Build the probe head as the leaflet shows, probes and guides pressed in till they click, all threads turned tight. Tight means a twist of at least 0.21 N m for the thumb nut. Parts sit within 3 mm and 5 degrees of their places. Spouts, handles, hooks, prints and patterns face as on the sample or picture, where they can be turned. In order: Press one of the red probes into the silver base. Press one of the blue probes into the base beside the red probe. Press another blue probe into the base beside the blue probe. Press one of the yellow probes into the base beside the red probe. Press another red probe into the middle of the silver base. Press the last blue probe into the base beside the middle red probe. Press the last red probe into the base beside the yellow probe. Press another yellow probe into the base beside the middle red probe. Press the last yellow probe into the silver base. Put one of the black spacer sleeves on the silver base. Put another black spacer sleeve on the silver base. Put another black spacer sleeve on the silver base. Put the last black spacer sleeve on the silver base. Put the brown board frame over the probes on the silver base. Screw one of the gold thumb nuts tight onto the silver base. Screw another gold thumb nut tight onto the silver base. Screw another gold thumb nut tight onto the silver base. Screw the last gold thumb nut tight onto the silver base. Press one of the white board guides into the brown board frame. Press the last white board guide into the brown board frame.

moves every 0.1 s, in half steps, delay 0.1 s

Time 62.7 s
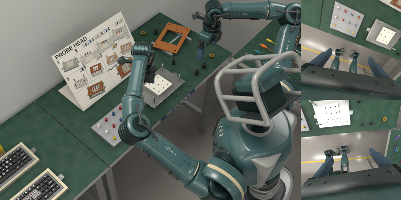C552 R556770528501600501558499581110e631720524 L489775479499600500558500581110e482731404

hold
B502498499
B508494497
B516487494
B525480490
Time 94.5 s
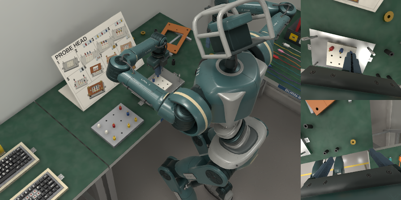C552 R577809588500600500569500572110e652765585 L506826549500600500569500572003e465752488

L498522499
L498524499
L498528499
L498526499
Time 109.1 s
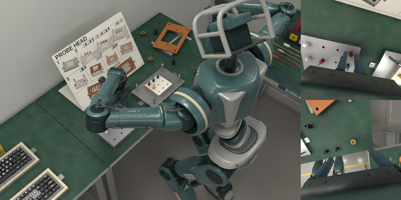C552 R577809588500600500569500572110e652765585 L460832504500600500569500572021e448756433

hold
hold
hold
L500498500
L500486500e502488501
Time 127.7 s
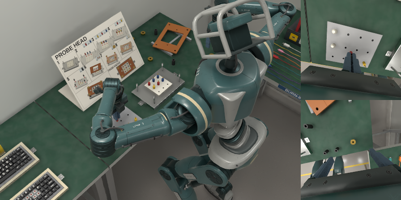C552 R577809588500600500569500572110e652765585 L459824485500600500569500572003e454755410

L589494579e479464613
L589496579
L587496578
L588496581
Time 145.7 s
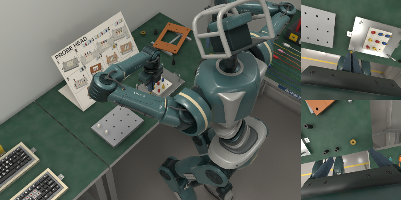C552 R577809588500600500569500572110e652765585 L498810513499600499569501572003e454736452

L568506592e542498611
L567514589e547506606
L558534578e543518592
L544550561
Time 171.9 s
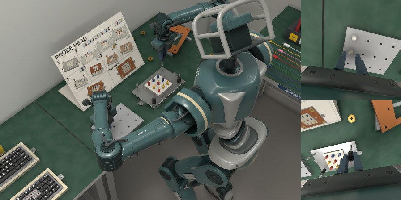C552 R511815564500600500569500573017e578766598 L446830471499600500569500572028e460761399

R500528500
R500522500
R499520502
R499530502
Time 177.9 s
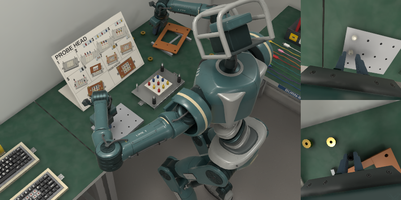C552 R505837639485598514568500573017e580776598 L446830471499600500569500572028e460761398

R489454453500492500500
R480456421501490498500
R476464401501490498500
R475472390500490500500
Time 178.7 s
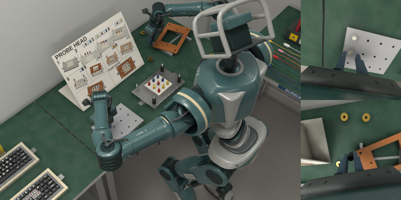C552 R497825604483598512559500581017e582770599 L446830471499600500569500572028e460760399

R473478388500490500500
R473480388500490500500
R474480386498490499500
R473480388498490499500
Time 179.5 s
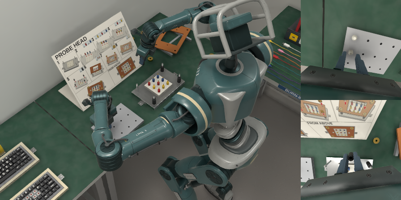C552 R486816557481598510547500588017e562766590 L446830471499600500569500572028e460760399

R475480390500490500500
R476486399498490499500
R481496423498492499500
R488502450
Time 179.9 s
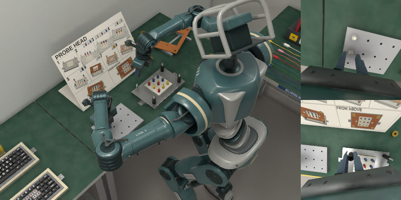C552 R480813535481598508541500591017e550764580 L446830471499600500569500572028e460760399

R494508477500498500500
R498510493
R500508500
hold
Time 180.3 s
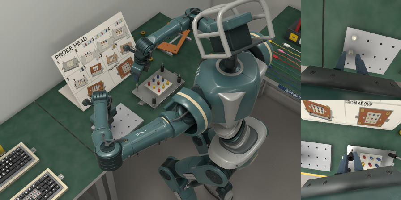C552 R479814531481598508539500592017e546764576 L446830471499600500569500572028e460760399

hold
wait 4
R498514499
R498528501
R498532499
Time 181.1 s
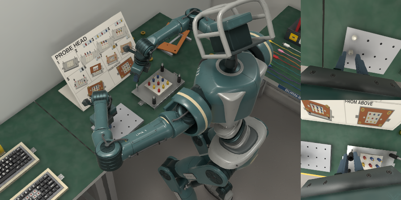C552 R479816531481598508539500592017e546764576 L446830471499600500569500572028e460760399

R500524500
R500520500
R500522500
R500532500
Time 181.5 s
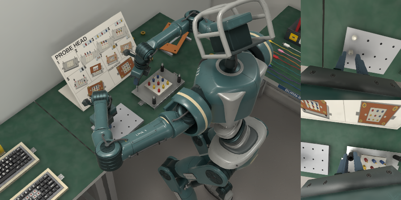C552 R479821531481598508539500592017e546767576 L446830471499600500569500572028e460760399

R500544500
R500548500
R500544500
R499534502
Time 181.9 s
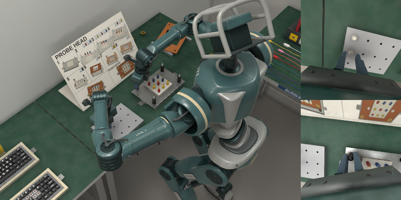C552 R479831531481598508539500592017e546772576 L446830471499600500569500572028e460760399

R500524500
R500512500
hold
hold
R498502499500500500511
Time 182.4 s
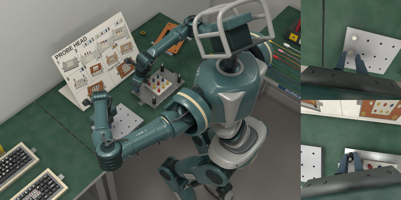C552 R479834531481598508539500592017e546774575 L446830471499600500569500572028e460760399

hold
hold
hold
R500490500 L500494500
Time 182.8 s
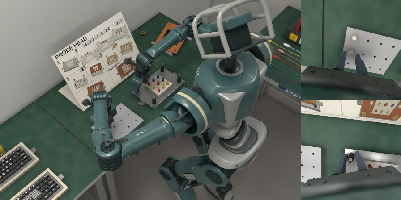C552 R479834531481598508539500592028e546774575 L446830471499600500569500572028e460761399

R502474501 L500484500
R503454503
R504438507 L500506500
R513438527499500498500 L500516500
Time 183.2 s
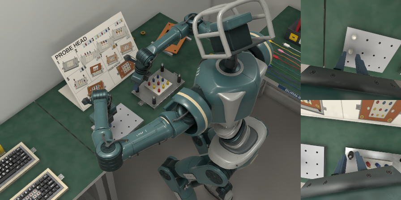C552 R479828531481598508539500592028e546771576 L446828471499600500569500572028e460760398

R530452559498502493500
R543472586496502493540
R550488599496502493540
R550496599498502493540
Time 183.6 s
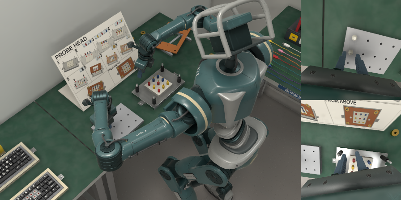C552 R486819544485599506540500592028e553766583 L446830471499600500569500572028e460761399

R550500599498502493540
R550500599498500493540
R550502599496500493539
R550500599496502493500
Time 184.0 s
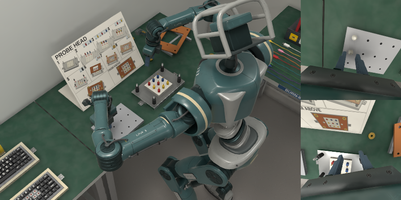C552 R496819565489599504541500591053e568766593 L446830471499600500569500572028e460761398

R551500601498502493500
R551500601498502493500
R550500599498502493500
R550506599498502493500
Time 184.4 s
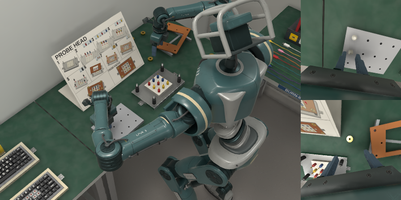C552 R506819585494600502542500591078e582766599 L446830471499600500569500572028e460761398

R548514598498500493500
R543530586497500495500
R532552566497502495500
R522562546
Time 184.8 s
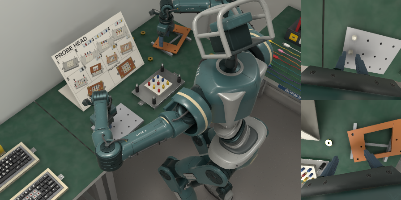C552 R516823604499600500542501591078e591768601 L446830471499600500569500572028e460761398

R510552522
R504532507
R500514500
hold
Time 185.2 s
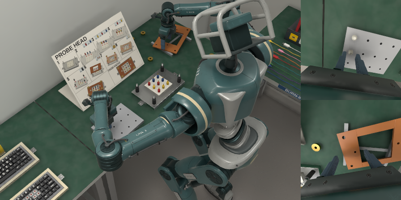C552 R518832609500600500543500590078e593772601 L446830471499600500569500572028e460761398

hold
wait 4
R502512501
R504524501
R504532501
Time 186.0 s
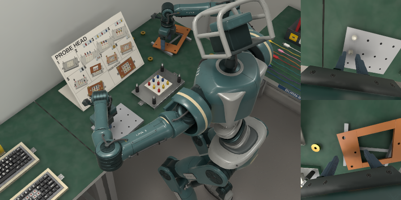C552 R518833608500600500543500590078e593772601 L446830471499600500569500572028e460761399

R502528501
R501518498
hold
R500500500
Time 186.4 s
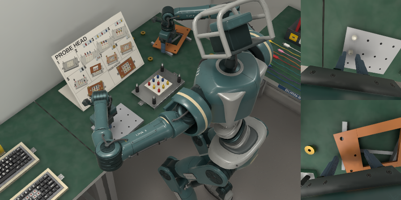C552 R519839609500600500543500590078e593775601 L446830471499600500569500572028e460761399

R500500500500500500460
R500500500500500500460
R500500500500500500460
R500500500500500500460
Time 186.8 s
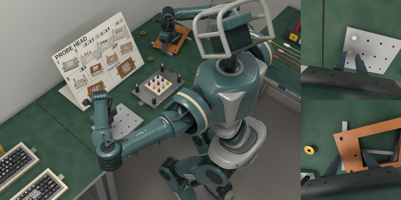C552 R519839608500600500543500590064e593775601 L446830471499600500569500572028e460761399

R501498502500500500460
R503498505500500500490
R503496505500500500490
R503480505501502498490
R502460501
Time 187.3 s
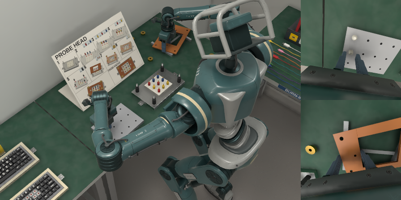C552 R518839608500600499543501590057e593775601 L446830471500600500569500572028e460761398

R494434479502504501500 L500500500
R485424454502506501500
R476432426502508501500
R470452405501510498500
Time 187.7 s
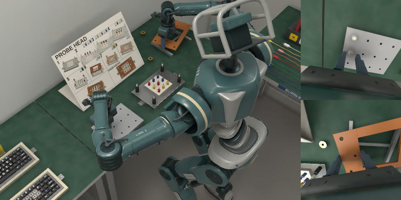C552 R517826602500600500547500589057e592770601 L446830471499600500569500572028e460761399

R465472393501510498500
R464480391500510500500
R465486389500510500500
R465484389500510500500
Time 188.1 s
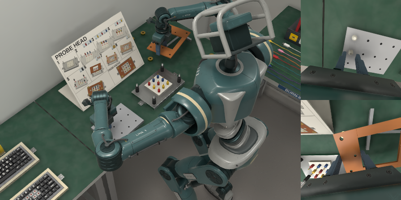C552 R510820580500600500553500585057e584768599 L446830471499600500569500572028e460761399

R466484392501510498500
R466484390500510500500
R466486392500510500500
R465486393500510500500
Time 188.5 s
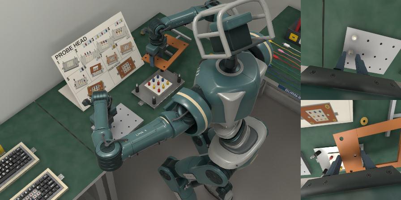C552 R502817557500600500559500580057e570767594 L446830471499600500569500572028e460761399

R464486391500510500500
R464488391500512500500
R467498396500510500500
R470508405500508500500
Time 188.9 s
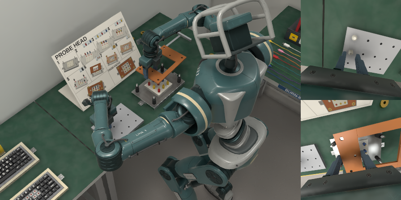C552 R495814535500600500566500575057e555766584 L446830471499600500569500572028e460761399

R479522437500506500500
R489528467
R497526491
R501516498
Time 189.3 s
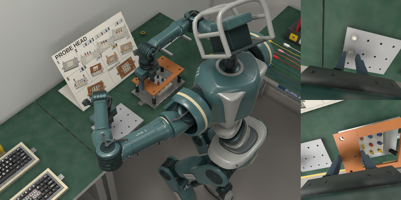C552 R491819523499600500568500573057e546767576 L446830471499600500569500572028e460761399

R500506500501500498500
hold
R500500500
hold
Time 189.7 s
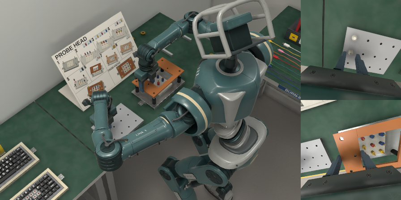C552 R491821523500600500568500573057e545768575 L446830471499600500569500572028e460761399

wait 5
R502510501
R502522501
R502524501
R500516500
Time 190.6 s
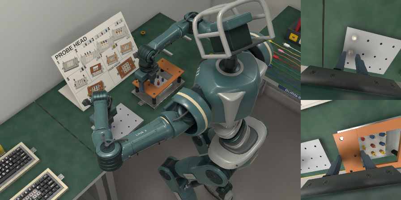C552 R492823523500600500568500573057e545770575 L446830471499600500569500572028e460761399

R500514500
R500516500
R500512500
hold
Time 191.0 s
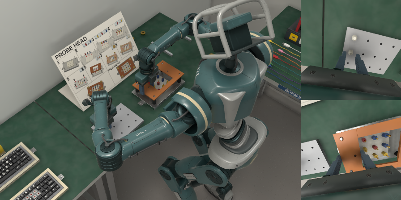C552 R492827523500600500568500573057e546771575 L446830471499600500569500572028e460761399

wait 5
R500500500
R500502500
R500506500
R500508500
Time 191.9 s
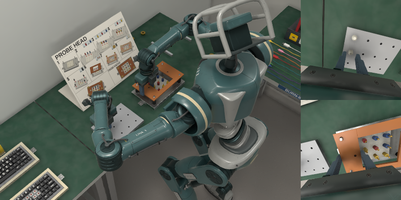C552 R491827523500600500568500573057e546772575 L446830471499600500569500572028e460761399

R500510500
R500510500
hold
R501504498
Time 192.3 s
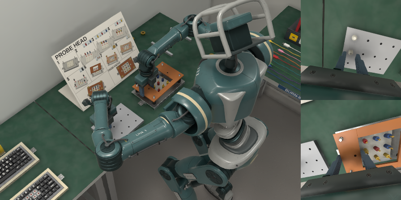C552 R491829523501600502568498573057e545772574 L446830471499600500569500572028e460761399

hold
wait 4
R500490500
R500482500
R500482500
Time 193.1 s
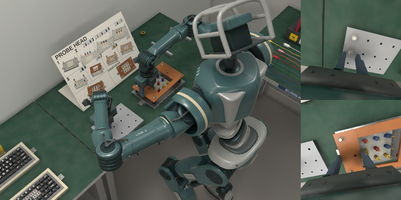C552 R492829523500600501568499573057e545772575 L446830471499600500569500572028e460761399

hold
hold
hold
hold
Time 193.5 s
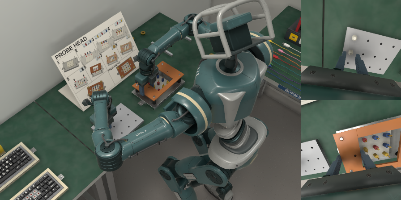C552 R491827523500600500568500573057e546772575 L446830471499600500569500572028e460761399

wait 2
R499502502
R499504502500502500500
R501508502
R502508501
R500510500
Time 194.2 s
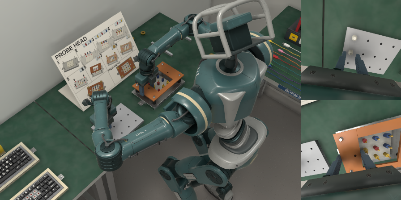C552 R491828523500600499569501573057e546772575 L446830471499600500569500572028e460761399

R500510500
hold
hold
hold
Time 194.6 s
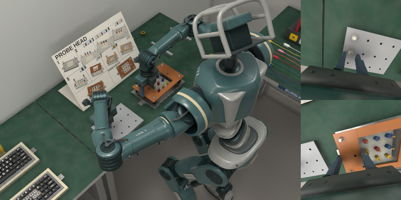C552 R491830523499600500569501573057e546773575 L446830471499600500569500572028e460761399

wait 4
R500502500501500498510
R500502500501500498506
hold
hold
R500490500 L500494500
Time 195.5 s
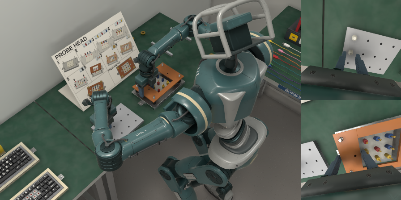C552 R491830523500600500569500573063e546773575 L446830471499600500569500572028e460761399

R500474500 L500484500
R503462518500496500500
R504460549500490500500 L500504500
R507472581500484500479 L500516500
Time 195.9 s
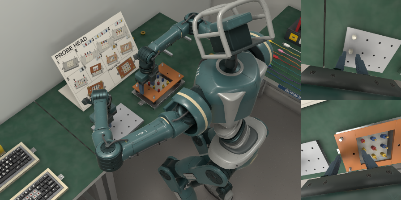C552 R492824525500600500567500574063e546771576 L446828471499600500569500572028e460760398

R509488603500482500500
R509500609500484500500
R508504613500484500500
R508506613500484500500
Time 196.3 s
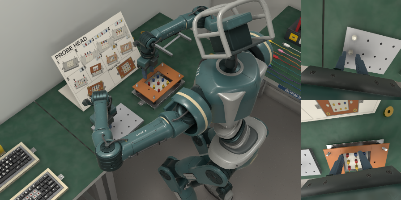C552 R493822547500600500558500581042e556769585 L446830471499600500569500572028e460761399

R508508611500482500500
R510510612499482502500
R510512612499482502500
R508522607502484501500
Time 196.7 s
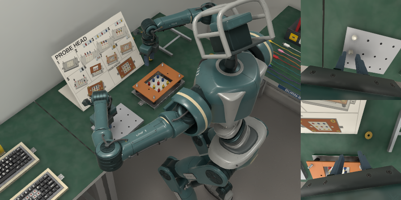C552 R495824570500600499547501588042e566769592 L446830471499600500569500572028e460761398

R506538590502486501500
R505548566
R503546539500496500500
R500532513
